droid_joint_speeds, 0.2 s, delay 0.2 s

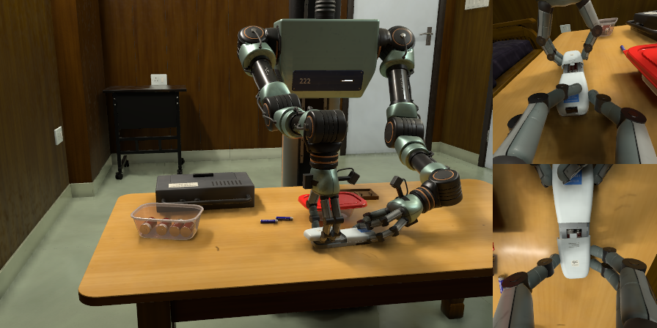R joints 49 -11 48 -7 -97 -6, 643 -130 36, 0 1 -100, 97 23 0, 42, tips 0 -30 145, 12 29 147, -12 29 147. L joints 30 -5 51 67 -71 -13, 616 -23 22, 22 -91 -35, -97 -17 -17, 26, tips 0 27 145, 12 2 143, -12 -33 147. Torso joints 343. Base. Camera 1549 -361 420, -97 7 -24, 7 100 0

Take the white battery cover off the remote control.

[0.13, 0.34, -0.28, 0.22, 0.16, -0.21, 0.79, 0.000, 0.000, 0.000, 0.000, 0.000, 0.000, 0.000, 0.000, 0.000, 0.00, 0.00, 0.00, 0.00, 0.00, 0.00, 0.91, 0.000, 0.000, 0.000, 0.000, 0.000, 0.000, 0.000, 0.000, 0.000, 0.000, 0.000, 0.000, 0.00]
